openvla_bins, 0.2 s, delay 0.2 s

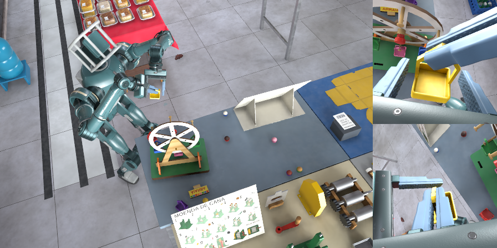R -156 -168 1581, 65 14 75, -2 99 -16, 6. L -163 -162 1622, -6 96 28, -100 -4 -7, 74. Base. Camera 1631, -9 -60 -79

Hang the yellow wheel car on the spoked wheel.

128 128 128 128 128 128 7 128 128 128 128 128 128 152 128 128 128
